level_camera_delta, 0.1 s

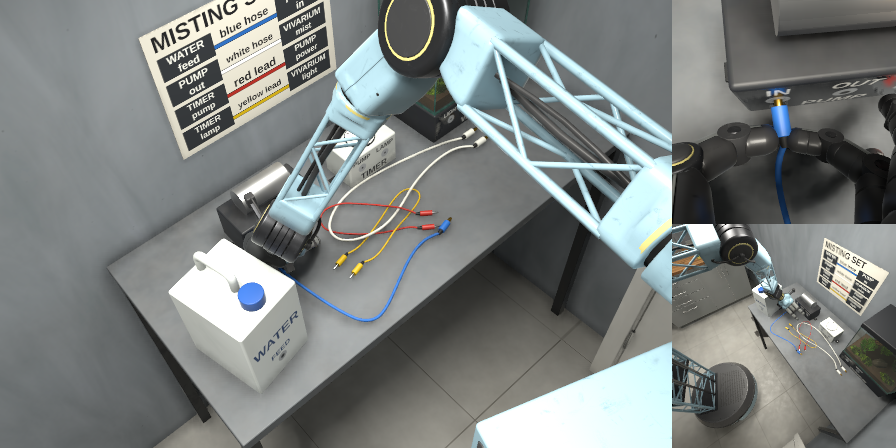R -226 1070 810, -25 83 50, 87 -4 50, 6, tips 0 -17 157, 30 95 176, 0 12 159, -30 96 176. Camera 1106, -6 78 63, 100 8 0

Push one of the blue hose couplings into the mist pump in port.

R496502504500500500494t500514492i500500500m500478487r500500500
